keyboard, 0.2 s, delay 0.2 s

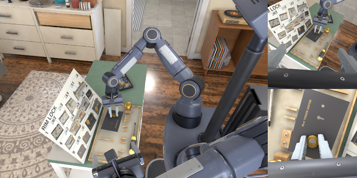R -93 876 699, 5 97 -25, -98 0 -20, 24. L -44 557 295, -22 50 84, 94 -11 32, 110. Base. Camera 948, 2 69 72, 100 -3 0

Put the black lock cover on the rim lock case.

R> d7 r9 w49 i4 e22 l1 x24
